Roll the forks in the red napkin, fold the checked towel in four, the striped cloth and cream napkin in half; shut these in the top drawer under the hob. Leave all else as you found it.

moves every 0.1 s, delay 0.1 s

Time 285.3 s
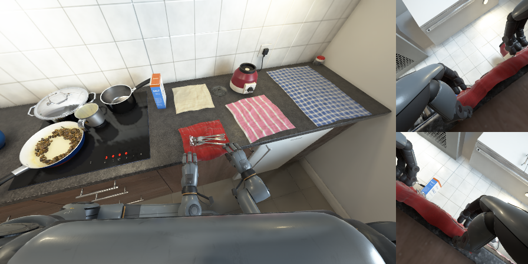C555 R537655327467557575477418552029t517525623i526570625m506571624r486567621e565613200 L493655314495558582503582443036t517480623i526427625m506426625r485429621e414615252 E498555

R501498499t500502500i500499500m500499500r500498500 L501497498t500497500r500503500
R501498499t500505499i500497499m500498499r500498500e496500498 L501497497t500498501i500503501r500504500
R500497499t500502500i500496500m500496500e496500498 L501497497t500497500i500505500m500505500
R500497499t500501500i500499500m500499500r500498500 L500498498t500496500i499506500m500505500r500505500
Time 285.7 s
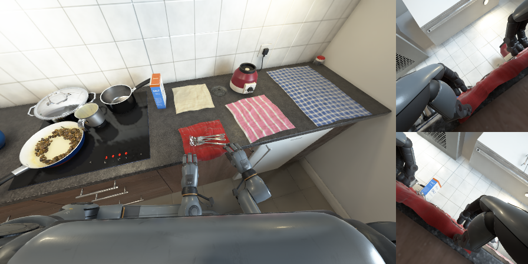C555 R537654327467557575477418552020t517530623i525566624m506568624r486564621e565613199 L493654313495558582503582443027t517476624i525432625m506431625r486433621e413615252 E498555

R500497499t500504499i500498500m500499500r500498500 L500498498t500495500m500505500
R501498498t500502500i500497500m500497500r500496500 L500498498i500505500m500505500r500505500
R501498498t500502501 L501498498t500496500m500505500
R501498498i500497500m500496500r500495500 L500498498t500496500i500505500m500505500r500504500
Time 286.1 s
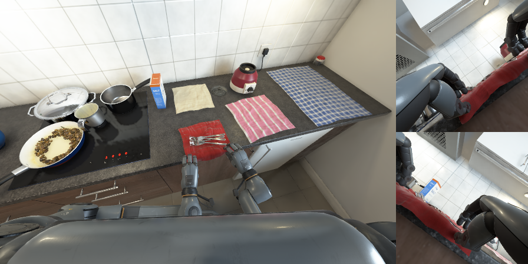C555 R538653326467557575477418552015t517533623i525563624m506565624r486561621e565612198 L493653312495558582503582443016t517471624i525439625m506438625r486439621e413615251 E498555

R501498499t500502500i500496500m500496500r500497500 L500498498t500495500m500504500r500503500
R501498499t500504500i500496500m500496500r500495500 L500498498t500495500i500505500m500505500r500505500
R500498499t500504500i500496500m500496500r500495500 Lt500495500i499506500m500505500r500505500
R500498499t500504500i500496500m500496500r500495500 L500499499t500495500i499506500m500505500r500505500
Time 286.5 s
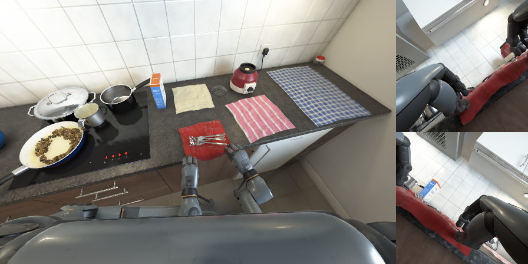C555 R538652325467557575477418552008t517535623i525559624m506560624r487556621e565612197 L493652311495558582503582443005t517465624i524444625m506443625r487443621e413615251 E498555

Rt500504500i500496500m500496500r500496500 Lt500495500m500505500r500504500
Rt500504500i500496500m500496500 Lt500495500i500502499
Rt500504500i500496500m500496500 Lt500498499i500502499m500501499
Rt500503500i500496500m500496500 Lt501493498i500505498m500502499
